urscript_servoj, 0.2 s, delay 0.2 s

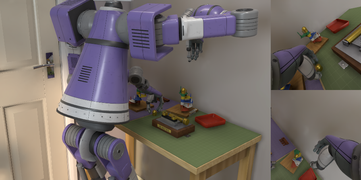R joints 116 61 -97 133 60 -78 76, 430 -171 1107, 0 0 -100, 100 0 0, 35, tips 15 22 124, 24 72 125, 7 72 125, -10 40 66. L joints 32 25 -62 114 3 -71 42, 349 -18 830, 0 0 -100, -90 44 0, 39, tips 15 -20 124, 24 -73 125, 6 -74 125, -10 -40 66. Torso joints 507. Base. Camera -917 -731 1420, 79 52 -32, 55 -83 1
servoj([2.0164, 1.0560, -1.6963, 2.3134, 1.0404, -1.3537, 1.3298]) # right
rq_move(161) # right
set_thumb([0.015, 0.022, 0.124]) # right
set_index([0.024, 0.072, 0.125]) # right
set_middle([0.007, 0.072, 0.125]) # right
set_ring([-0.010, 0.040, 0.066]) # right
servoj([0.5632, 0.4282, -1.0766, 1.9917, 0.0555, -1.2443, 0.7355]) # left
rq_move(152) # left
set_thumb([0.015, -0.020, 0.124]) # left
set_index([0.024, -0.073, 0.125]) # left
set_middle([0.006, -0.074, 0.125]) # left
set_ring([-0.010, -0.040, 0.066]) # left
set_torso([0.507])
set_base([0.000, 0.000, 0.0000])

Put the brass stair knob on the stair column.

set_middle([0.007, 0.073, 0.125]) # right
servoj([0.5580, 0.4296, -1.0808, 1.9691, 0.0524, -1.2142, 0.7305]) # left
rq_move(156) # left
set_thumb([0.015, -0.022, 0.124]) # left
set_index([0.024, -0.071, 0.125]) # left
set_middle([0.006, -0.071, 0.125]) # left
set_ring([-0.010, -0.041, 0.066]) # left
set_base([0.000, 0.000, -0.0001])
